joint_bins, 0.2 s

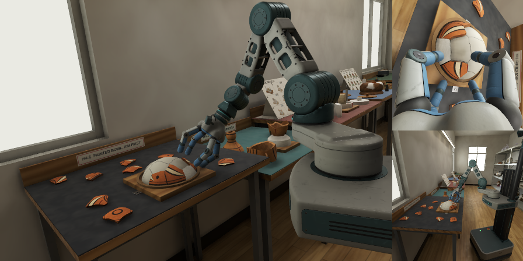R joints 59 -29 24 136 -41 1 21, 538 -118 73, 53 44 -72, 70 -71 9, 87, tips 0 -54 158, 53 0 158, 0 53 158, -51 0 157. Torso joints 566. Base. Camera 83 677 371, 47 -86 -22, -89 -45 -11

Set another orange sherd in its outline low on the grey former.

130 131 110 127 134 149 140 146 128 128 128 128 128 128 128 128 128 128 128 128 128 128 128 128
